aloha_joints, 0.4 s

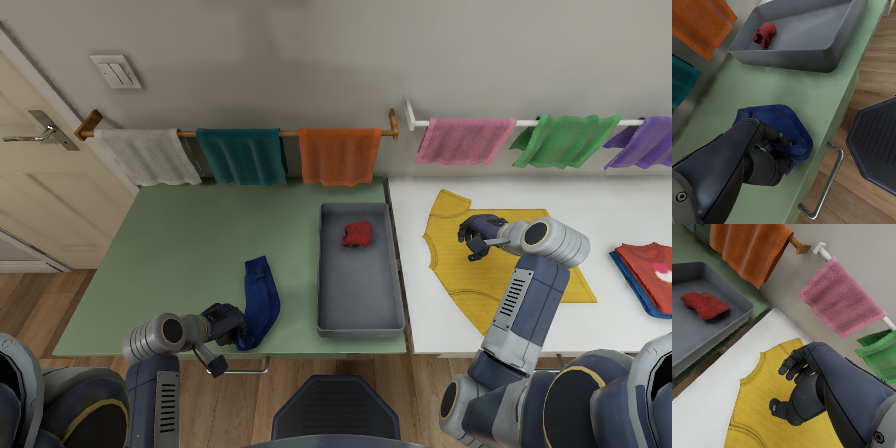R joints 27 9 2 108 20 -85 -31, 443 -324 972, 0 0 -100, 100 9 0, 37, tips 15 21 124, 21 73 125, 4 73 125, -13 73 122, -28 76 109. L joints 0 -29 20 115 29 -72 -53, 257 249 854, -19 11 -98, -84 49 22, 0, tips 19 -49 120, 30 -58 126, 4 -52 123, -13 -50 122, -28 -52 109. Torso joints 708. Base. Head 0 55. Camera 104 0 1559, 57 0 -82, 0 -100 0
[0.001, -0.498, 0.357, 1.998, 0.503, -1.252, -0.917, 0.00, 0.019, -0.049, 0.120, 0.030, -0.058, 0.126, 0.004, -0.052, 0.123, -0.013, -0.050, 0.122, -0.028, -0.052, 0.109, 0.472, 0.153, 0.038, 1.877, 0.341, -1.478, -0.533, 0.38, 0.015, 0.021, 0.124, 0.021, 0.073, 0.125, 0.004, 0.073, 0.125, -0.013, 0.073, 0.122, -0.028, 0.076, 0.109, 0.708, 0.000, 0.000, 0.000, 0.000, 0.961]

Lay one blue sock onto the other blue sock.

[-0.107, -0.272, 0.255, 1.917, 0.165, -1.528, -0.685, 0.00, 0.019, -0.072, 0.107, 0.019, -0.035, 0.116, 0.005, -0.046, 0.121, -0.013, -0.050, 0.122, -0.028, -0.053, 0.109, 0.472, 0.153, 0.038, 1.877, 0.341, -1.478, -0.533, 0.39, 0.015, 0.021, 0.124, 0.021, 0.072, 0.125, 0.004, 0.073, 0.125, -0.013, 0.073, 0.122, -0.028, 0.075, 0.109, 0.708, 0.000, 0.000, 0.000, 0.000, 0.961]
